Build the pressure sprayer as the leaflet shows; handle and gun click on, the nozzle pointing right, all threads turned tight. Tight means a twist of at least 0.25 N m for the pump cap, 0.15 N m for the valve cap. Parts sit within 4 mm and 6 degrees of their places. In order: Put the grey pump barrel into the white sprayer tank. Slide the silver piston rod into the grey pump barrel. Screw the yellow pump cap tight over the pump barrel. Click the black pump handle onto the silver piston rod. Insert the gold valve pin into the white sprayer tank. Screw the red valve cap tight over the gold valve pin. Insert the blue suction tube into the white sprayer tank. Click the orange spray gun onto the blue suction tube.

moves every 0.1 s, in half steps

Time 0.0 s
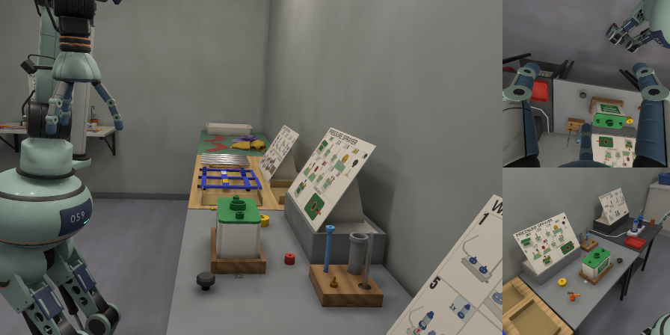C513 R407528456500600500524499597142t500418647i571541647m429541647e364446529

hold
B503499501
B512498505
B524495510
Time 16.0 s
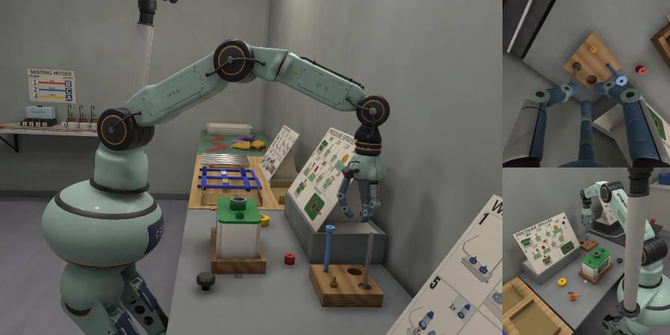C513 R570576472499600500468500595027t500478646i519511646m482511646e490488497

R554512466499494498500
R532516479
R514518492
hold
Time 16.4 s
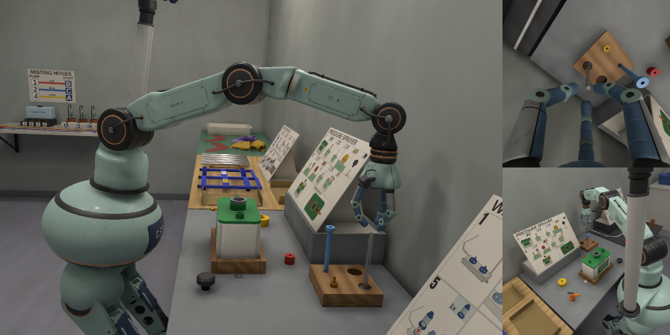C513 R578579467500600500466500594027t500478646i519511646m482511646e496501493

R500504500
hold
hold
hold
R500508503
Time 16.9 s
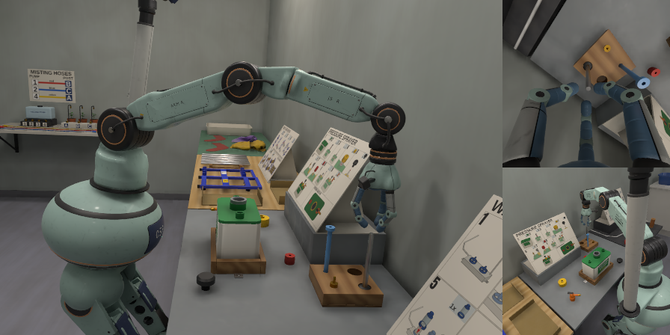C513 R577579467500600500466500594027t500478646i519511646m482511646e496501493

R498520507
R498534507502498499500
R500544503
R500538500500500500500
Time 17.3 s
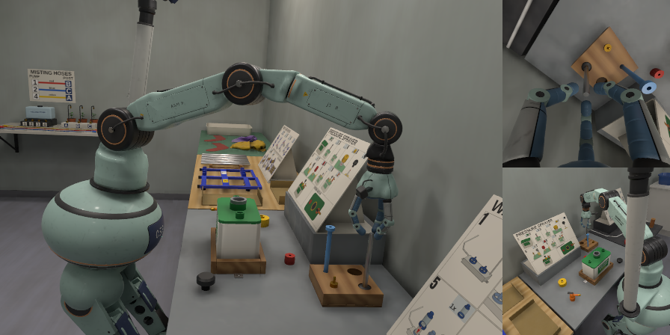C513 R577586468501600500465500594027t500478646i519511646m482511646e496502493

R500526500
hold
hold
R500500500
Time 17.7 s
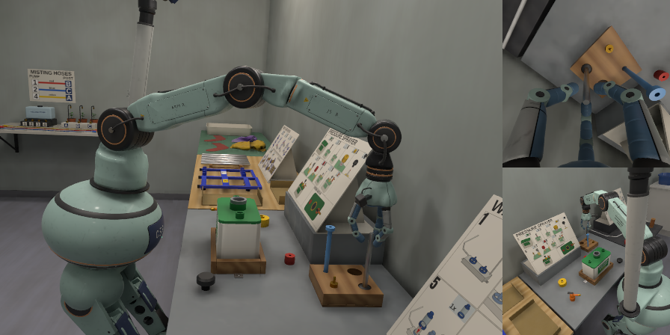C513 R577590468500600500465500594027t500478646i519511646m482511646e497504493

hold
Rt500505500i496498500m504498500
hold
Ri496498500m504498500
Rt500505500i496497500m504498500
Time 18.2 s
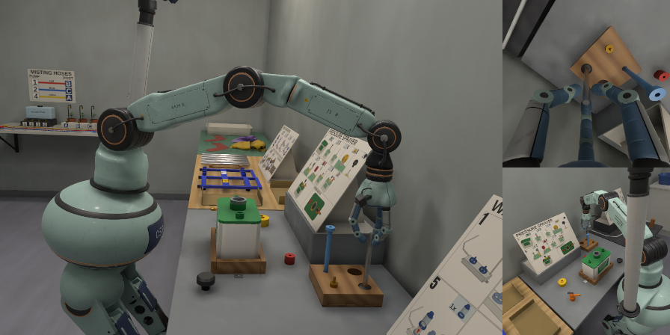C513 R577590468500600500465500594018t500483646i515509646m485509646e497504493

Ri496498500m504498500
Rt500504500i496497500m504498500
Rt500505500i496498500m504497500
Ri496497500m504497500
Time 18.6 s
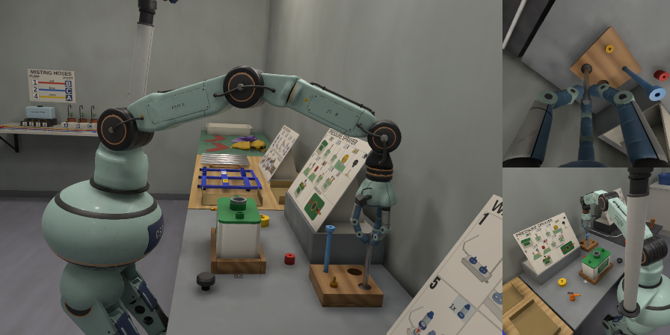C513 R577590468500600500465500594010t500488647i511507647m489507647e497504493

Rt500501500i499499500m501499500
Rt500507495i489494493m511494493
Rt500515491i480489486m520488486
Rt500521487i474485480m526485480
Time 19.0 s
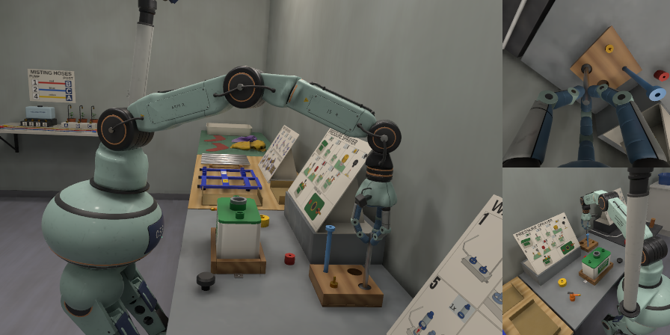C513 R577590468500600500465500594006t500489646i510505646m490506646e497504493

Rt500520488i476486481m525486481
Rm524486481
Ri476487482
hold
hold
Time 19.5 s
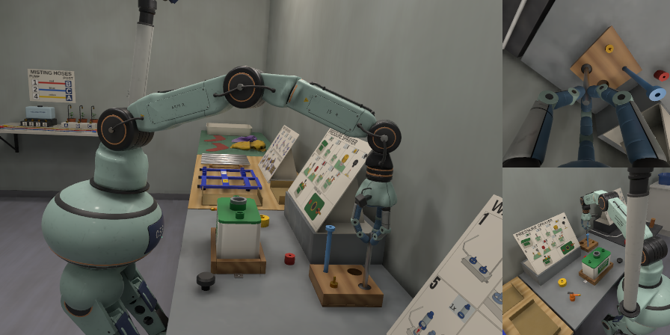C513 R577590468500600500465500594005t500489646i509505646m491506646e497504493

R500490500
R500476500
R500454500
R498434501
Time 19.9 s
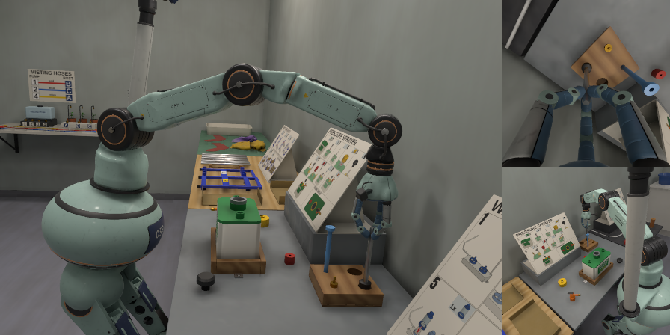C513 R577584468500600500465500594005t500489646i509505646m491506646e496501494

R498412501
R497398500
R492394503
R484394509
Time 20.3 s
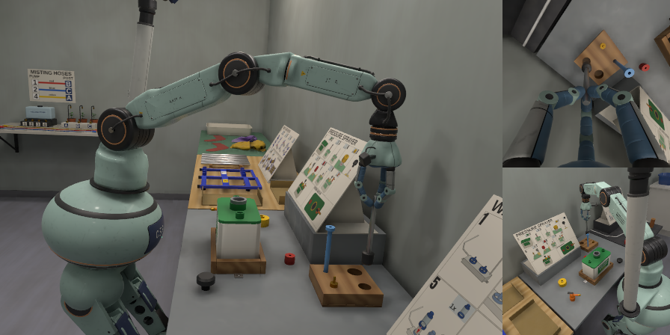C513 R577563468501600500465500594005t500489646i509505646m491506646e493495494

R468402521501496502500
R449414532501494502500
R430436543500492500500
R417458553500490500500
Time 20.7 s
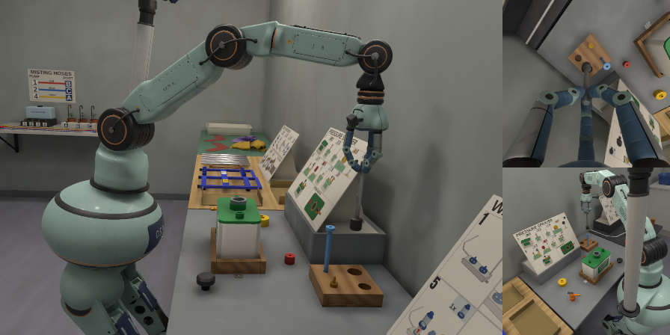C513 R566545475501600500462500592005t500489646i509505646m491506646e482477499

R411476558500488503500
R408488557500488503500
R410492556501490502500
R408492557501490502500
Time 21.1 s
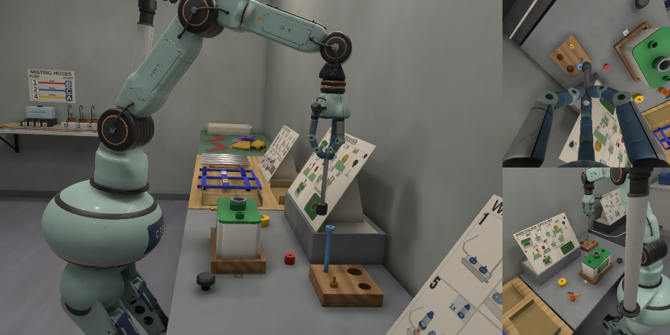C513 R546542487501600500454500589005t500489646i509505646m491506646e464458508

R406492558501490502500
R408492560501488502500
R411492558500488503500
R410494556500490503500
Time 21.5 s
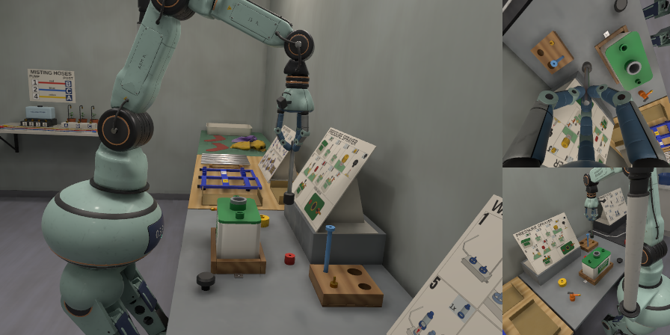C513 R526540500501600500447501585005t500489646i509505646m491506646e445448514

R408494557501490502500
R408492557501490502500
R409492559501490502500
R414494555501490502500
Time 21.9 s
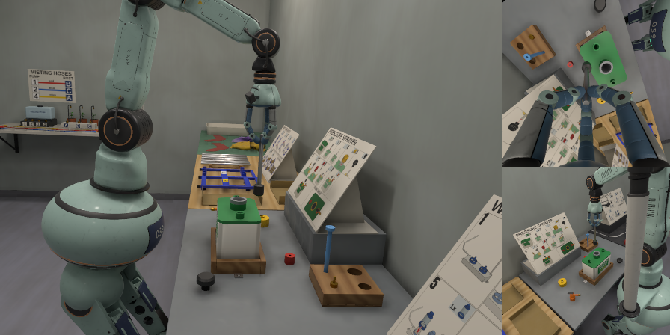C513 R508539511501600500441501581005t500489646i509505646m491506646e424443518

R427500546501490502500
R443508537501492502500
R468516524
R490520510
